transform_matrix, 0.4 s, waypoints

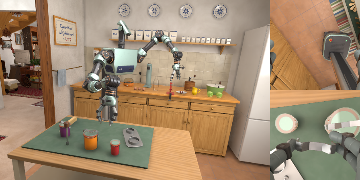R 525 -551 192, 9 -28 -96, -89 -45 4, 55, tips 0 -37 145, 12 31 146, -12 38 147. L 459 379 344, 0 0 -100, 0 -100 0, 126, tips 0 75 145, 12 -74 147, -12 -74 147. Base. Camera 1241 -1125 604, -64 73 -24, 74 67 5
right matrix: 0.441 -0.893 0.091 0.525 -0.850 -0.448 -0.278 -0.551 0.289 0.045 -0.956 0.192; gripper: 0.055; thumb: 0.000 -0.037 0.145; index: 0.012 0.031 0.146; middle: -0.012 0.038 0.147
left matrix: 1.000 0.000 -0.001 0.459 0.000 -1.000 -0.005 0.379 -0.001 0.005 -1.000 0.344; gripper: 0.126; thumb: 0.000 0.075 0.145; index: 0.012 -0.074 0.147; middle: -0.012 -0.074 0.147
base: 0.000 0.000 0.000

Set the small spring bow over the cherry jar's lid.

right matrix: 0.440 -0.893 0.093 0.524 -0.850 -0.448 -0.277 -0.554 0.289 0.043 -0.956 0.191; gripper: 0.040; thumb: 0.000 -0.034 0.145; middle: -0.012 0.031 0.146
left matrix: 1.000 0.000 0.001 0.458 0.000 -1.000 -0.003 0.376 0.001 0.003 -1.000 0.346
base: 0.044 0.012 0.024
